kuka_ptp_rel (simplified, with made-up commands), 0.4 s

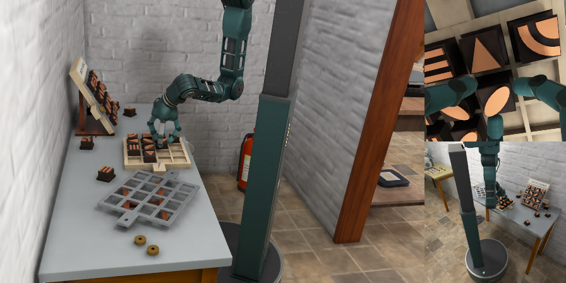R joints -71 -8 116 -45 -99 -106, 247 210 48, 9 -2 -100, -97 23 -9, 44, tips 0 -31 152, 26 15 152, -26 15 151. Torso joints 733. Base. Camera -288 1398 637, 25 -88 -41, -94 -32 9

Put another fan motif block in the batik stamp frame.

PTP_REL {A1 2.19, A2 2.82, A3 2.52, A4 -0.24, A5 -2.32, A6 -6.54}
GRIP(60.3)
SET_thumb({thumb_x 0.0, thumb_y -5.1, thumb_z 0.0})
SET_index({index_x 4.8, index_y 2.7, index_z 1.0})
SET_middle({middle_x -4.6, middle_y 3.4, middle_z 1.2})
